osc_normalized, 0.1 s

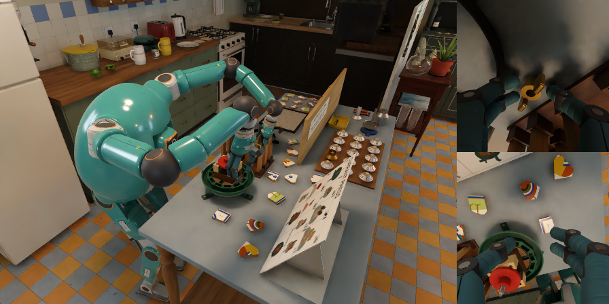R 495 -150 214, 0 0 -100, -52 -86 0, 45, tips 0 -32 145, 12 31 147, -12 31 147. L 502 312 13, -21 3 -98, 37 -92 -11, 34, tips 0 26 145, 12 -25 146, -12 -25 146. Base. Camera 622 -883 803, -19 80 -57, 97 24 1

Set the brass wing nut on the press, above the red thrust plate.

[0.000, 0.000, 0.000, 0.000, 0.000, 0.000, 0.28, 0.000, 0.000, 0.000, 0.000, 0.000, 0.000, 0.000, 0.000, 0.000, 0.000, 0.000, 0.000, 0.000, 0.000, 0.000, 0.61, 0.000, -0.052, 0.000, 0.000, 0.050, 0.001, 0.000, 0.050, 0.001, 0.000, 0.000, 0.000]
